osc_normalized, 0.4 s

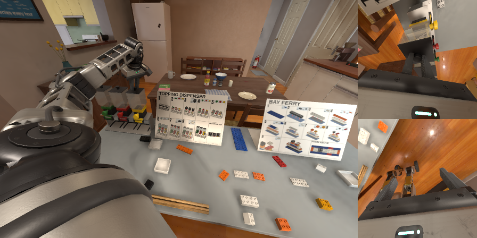R 271 -260 260, 0 0 -100, 0 -100 0, 110. L 372 679 313, -3 34 -94, -99 -10 0, 20. Base. Head 45 38. Camera 101 61 579, 56 56 -61, 71 -71 0

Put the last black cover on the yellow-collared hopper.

[0.000, 0.000, 0.000, 0.000, 0.000, 0.000, -1.00, -0.001, 0.001, 0.002, 0.005, -0.001, 0.000, 0.34, 0.000, 0.000, 0.000, 0.000, 0.000]
